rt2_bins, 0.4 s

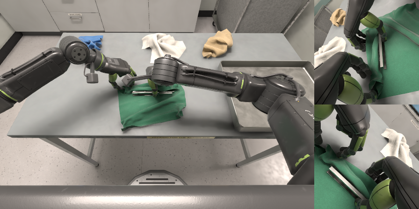R 475 16 836, 0 0 -100, 98 22 0, 43, tips 16 15 124, 21 71 125, 3 75 126, -13 72 121, -27 69 109. L 483 132 846, 0 -1 -100, -42 91 -1, 35, tips 15 -21 124, 24 -70 125, 6 -72 125, -10 -40 66, -21 -39 59. Base. Head 0 58. Camera 91 1 1326, 53 0 -85, 0 -100 0

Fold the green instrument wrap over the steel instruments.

0 128 128 128 128 128 128 181 128 128 128 128 128 128 128 128 128 128 128 128 128 128 128 127 128 127 128 128 128 165 128 126 128 128 130 128 128 130 128 128 128 128 128 128 128 128 128 128 128 128
